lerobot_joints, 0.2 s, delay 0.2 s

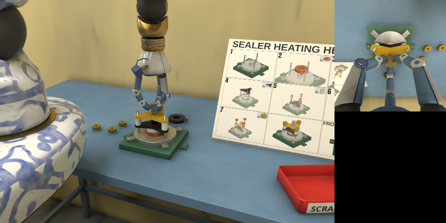R joints 66 33 48 129 -44 36 -45, 377 -148 115, -1 0 -100, 50 87 -1, 18, tips 0 -17 146, 16 8 147, -14 8 146. Torso joints 584. Base. Camera -280 -458 404, 85 35 -39, 38 -92 0
{"j1.pos": 65.8, "j2.pos": 33.1, "j3.pos": 47.6, "j4.pos": 128.7, "j5.pos": -43.8, "j6.pos": 36.2, "j7.pos": -45.4, "grip.pos": 13, "thumb_x.pos": 0.0, "thumb_y.pos": -17.3, "thumb_z.pos": 146.1, "index_x.pos": 15.5, "index_y.pos": 8.4, "index_z.pos": 146.6, "middle_x.pos": -13.9, "middle_y.pos": 7.7, "middle_z.pos": 146.3, "t1.pos": 584.2, "forward.pos": 0.0, "left.pos": 0.0, "turn_left.pos": 0.0}

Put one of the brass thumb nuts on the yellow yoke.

{"j1.pos": 66.6, "j2.pos": 32.4, "j3.pos": 48.5, "j4.pos": 128.6, "j5.pos": -42.9, "j6.pos": 36.8, "j7.pos": -46.2, "grip.pos": 15, "thumb_x.pos": 0.0, "thumb_y.pos": -18.6, "thumb_z.pos": 146.0, "index_x.pos": 15.9, "index_y.pos": 9.5, "index_z.pos": 146.6, "middle_x.pos": -15.9, "middle_y.pos": 8.9, "middle_z.pos": 146.3, "t1.pos": 584.3, "forward.pos": 0.1, "left.pos": 0.1, "turn_left.pos": 0.0}
